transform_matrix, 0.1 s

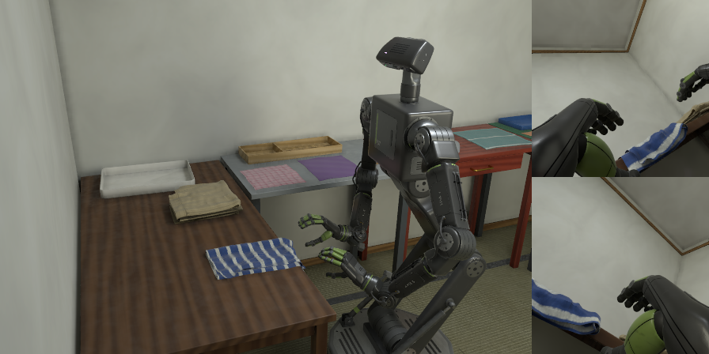R 368 -32 11, 96 9 -26, 26 1 96, 67, tips 15 6 124, 21 88 126, 4 88 125, -13 88 121, -28 89 109. L 354 170 7, 73 -62 -27, -21 17 -96, 66, tips 15 -6 124, 21 -88 126, 4 -87 125, -13 -88 121, -27 -90 109. Base. Camera 844 1545 899, -19 -91 -37, -98 21 -1
right matrix: -0.086 0.262 0.961 0.368 0.996 0.015 0.086 -0.032 0.008 0.965 -0.262 0.011; gripper: 0.067; thumb: 0.015 0.006 0.124; index: 0.021 0.088 0.126; middle: 0.004 0.088 0.125; ring: -0.013 0.088 0.121; little: -0.028 0.089 0.109
left matrix: -0.648 -0.207 0.733 0.354 -0.761 0.173 -0.625 0.170 0.003 -0.963 -0.270 0.007; gripper: 0.066; thumb: 0.015 -0.006 0.124; index: 0.021 -0.088 0.126; middle: 0.004 -0.087 0.125; ring: -0.013 -0.088 0.121; little: -0.027 -0.090 0.109
base: 0.000 0.000 0.000

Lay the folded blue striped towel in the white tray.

right matrix: -0.087 0.237 0.968 0.368 0.996 0.017 0.085 -0.026 0.004 0.971 -0.237 0.008; ring: -0.013 0.089 0.121
left matrix: -0.647 -0.193 0.738 0.354 -0.763 0.154 -0.628 0.170 0.008 -0.969 -0.247 0.004; gripper: 0.067; thumb: 0.015 -0.005 0.124; middle: 0.004 -0.088 0.125
